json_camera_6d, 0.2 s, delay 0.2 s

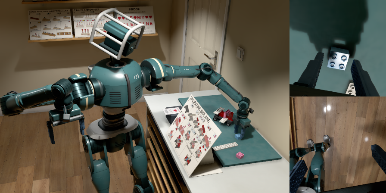R -305 156 1252, -1 89 46, -85 23 -47, 110. L 579 227 1942, -2 89 46, 38 43 -82, 48. Base. Camera 1136, 1 -89 -46
{"right": {"position": [-0.305, 0.156, 1.252], "rotation": [0.520, 0.399, -0.756, -0.854, 0.231, -0.466], "gripper": 0.110}, "left": {"position": [0.579, 0.227, 1.942], "rotation": [0.925, -0.160, 0.346, 0.381, 0.427, -0.820], "gripper": 0.048}, "base": [0.000, 0.000, 0.000]}

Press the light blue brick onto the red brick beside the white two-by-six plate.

{"right": {"position": [-0.305, 0.156, 1.252], "rotation": [0.520, 0.399, -0.756, -0.854, 0.231, -0.466], "gripper": 0.110}, "left": {"position": [0.579, 0.238, 1.947], "rotation": [0.924, -0.161, 0.346, 0.381, 0.427, -0.820], "gripper": 0.048}, "base": [0.000, 0.000, 0.000]}
